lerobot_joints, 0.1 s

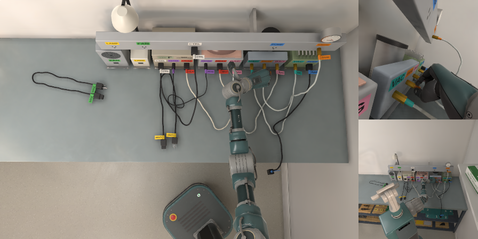R joints 30 29 22 47 -60 -68 105, 458 -725 890, 7 -61 -79, -44 -73 53, 0, tips 12 39 123, 16 58 126, 6 45 63, -10 42 57, -22 42 51. Torso joints 760. Base. Camera 409 -167 2125, 10 -9 -99, -64 -77 0
{"j1.pos": 30.3, "j2.pos": 29.3, "j3.pos": 22.4, "j4.pos": 47.0, "j5.pos": -60.3, "j6.pos": -67.8, "j7.pos": 105.1, "grip.pos": 0, "thumb_x.pos": 12.3, "thumb_y.pos": 39.4, "thumb_z.pos": 123.2, "index_x.pos": 15.7, "index_y.pos": 58.2, "index_z.pos": 125.8, "middle_x.pos": 6.5, "middle_y.pos": 45.2, "middle_z.pos": 63.0, "ring_x.pos": -10.2, "ring_y.pos": 41.8, "ring_z.pos": 56.5, "little_x.pos": -22.0, "little_y.pos": 41.8, "little_z.pos": 51.3, "t1.pos": 760.2, "forward.pos": 0.0, "left.pos": 0.0, "turn_left.pos": 0.0}

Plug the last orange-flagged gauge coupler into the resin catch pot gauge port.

{"j1.pos": 28.9, "j2.pos": 29.5, "j3.pos": 23.2, "j4.pos": 49.4, "j5.pos": -58.9, "j6.pos": -66.5, "j7.pos": 103.5, "grip.pos": 0, "thumb_x.pos": 18.2, "thumb_y.pos": 67.3, "thumb_z.pos": 109.7, "index_x.pos": 21.7, "index_y.pos": 26.4, "index_z.pos": 109.2, "middle_x.pos": 6.4, "middle_y.pos": 45.2, "middle_z.pos": 62.8, "ring_x.pos": -10.5, "ring_y.pos": 41.6, "ring_z.pos": 56.8, "little_x.pos": -21.7, "little_y.pos": 42.2, "little_z.pos": 50.8, "t1.pos": 760.0, "forward.pos": 0.5, "left.pos": -0.3, "turn_left.pos": 0.2}
